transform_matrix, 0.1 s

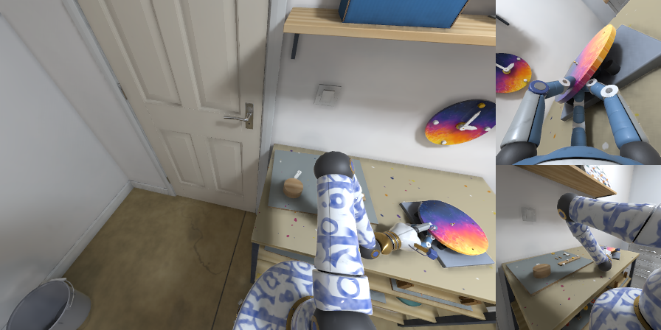R 435 -374 53, 46 -89 0, -11 -6 -99, 3, tips 0 -13 145, 2 6 145, -7 5 144. Base. Camera 17 171 685, 65 17 -74, 25 -97 0
matrix: -0.880 -0.109 0.462 0.435 -0.459 -0.055 -0.887 -0.374 0.122 -0.993 -0.001 0.053; gripper: 0.003; thumb: 0.000 -0.013 0.145; index: 0.002 0.006 0.145; middle: -0.007 0.005 0.144
base: 0.000 0.000 0.000

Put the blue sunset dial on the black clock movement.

matrix: -0.879 -0.117 0.462 0.435 -0.459 -0.057 -0.887 -0.374 0.130 -0.991 -0.003 0.050; gripper: 0.034; thumb: 0.000 0.017 0.125; index: -0.028 -0.016 0.111; middle: 0.022 -0.013 0.116
